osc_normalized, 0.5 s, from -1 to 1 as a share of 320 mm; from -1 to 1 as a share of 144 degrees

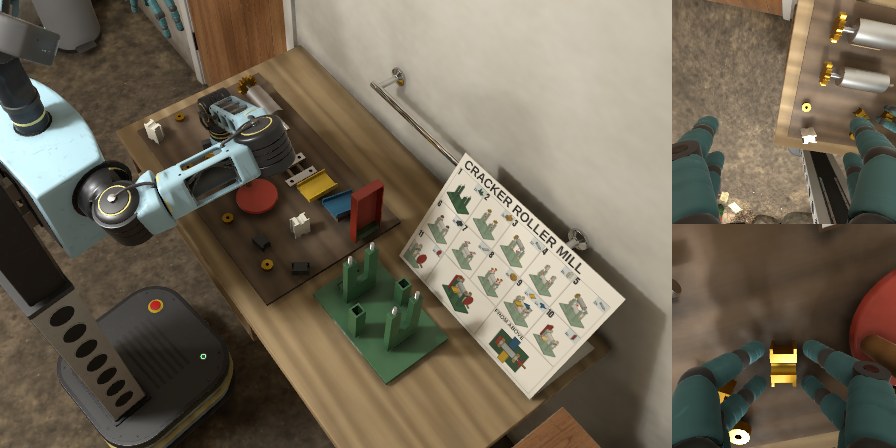R 404 -58 850, 0 0 -100, -41 -91 0, 33, tips 19 -25 131, 19 25 131, -19 24 131, -19 -25 131. L 477 252 1102, 0 0 -100, 0 -100 0, 112, tips 19 66 131, 19 -66 131, -19 -66 131, -19 66 131. Base. Camera -143 -988 2119, 40 41 -82, 71 -71 -1

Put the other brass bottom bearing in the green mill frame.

[-0.001, -0.001, -0.001, 0.000, 0.000, 0.000, 0.56, 0.000, 0.013, 0.000, 0.000, -0.016, 0.000, 0.000, -0.014, -0.001, 0.000, 0.016, 0.000, 0.000, 0.000, 0.000, 0.000, 0.000, 0.000, -0.65, 0.000, -0.038, 0.000, 0.000, 0.037, 0.000, 0.000, 0.037, 0.000, 0.000, -0.037, 0.000, 0.000, 0.000, 0.000]
